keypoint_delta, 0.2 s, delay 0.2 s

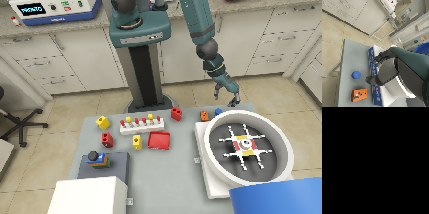R 223 556 433, -6 99 -9, 81 0 -58, 45, tips 15 17 125, 24 77 125, 7 77 125. Base. Camera 669, -7 80 60, 100 8 0

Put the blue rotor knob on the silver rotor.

R501558507499501499500501501t500499500i500500500m500501500 B500500500
